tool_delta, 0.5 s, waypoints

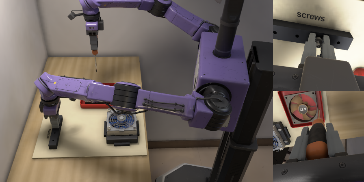R -173 684 1141, 1 100 -1, -5 1 100, 30. L -319 900 864, 0 100 0, -5 0 100, 13. Camera 948, 1 64 77, 100 -2 0

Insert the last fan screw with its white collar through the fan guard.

R500500500500500500490 L498499446500500500496
